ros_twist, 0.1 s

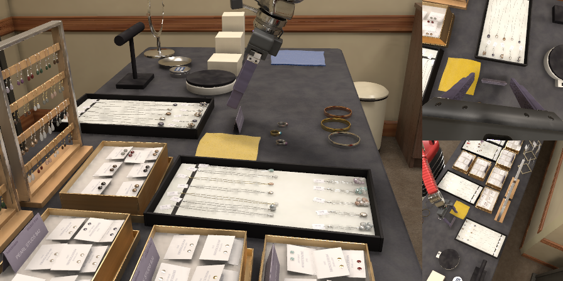R 543 668 848, 1 40 -92, 100 0 0, 104. Camera -457 549 1210, 89 16 -43, 17 -99 -3

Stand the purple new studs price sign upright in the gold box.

twist: {linear: {x: 0.001, y: 0.000, z: -0.022}, angular: {x: 0.00, y: 0.00, z: 0.00}}
gripper: {position: 0.105}
